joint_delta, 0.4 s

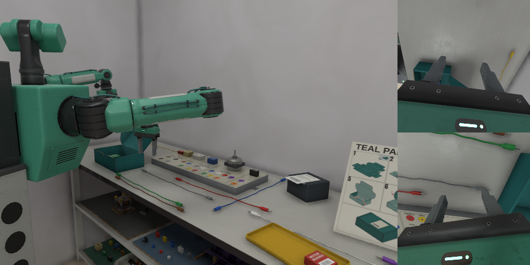R joints 99 47 -101 123 92 -82 78, 473 -179 900, 1 1 -100, 4 100 1, 67. L joints 103 33 -92 61 96 -94 -84, 762 285 1044, 8 -3 -100, 92 -38 9, 68. Torso joints 557. Base. Camera -639 -919 1254, 90 39 -19, 40 -92 1

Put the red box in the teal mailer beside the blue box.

R511666484548492487293500 L500500500499500500500500 B500500500
